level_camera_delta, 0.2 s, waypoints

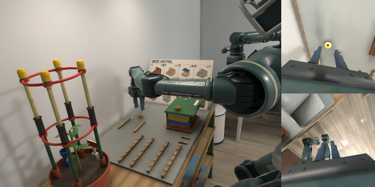R 499 372 1059, -1 100 -1, 79 1 61, 18. L -59 484 1003, -1 100 0, 69 1 -72, 42. Base. Camera 566, -4 37 93, 99 11 0

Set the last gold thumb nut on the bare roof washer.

R499500501501499501500 L500521501 B500500500
